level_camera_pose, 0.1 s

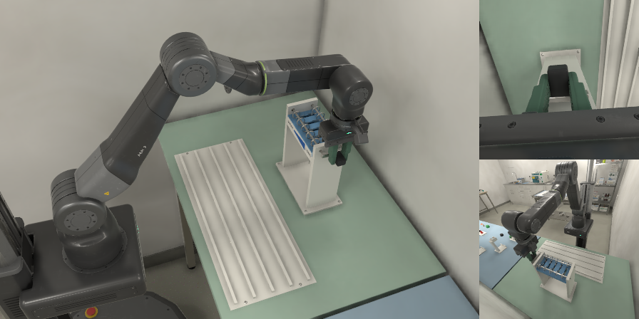R 242 902 885, 0 100 0, -94 0 -33, 23. Base. Camera 1142, -1 72 70, 100 1 0
R560725471500600500406500467023 B500500500

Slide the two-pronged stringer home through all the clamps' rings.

R560725473500600501406500467000
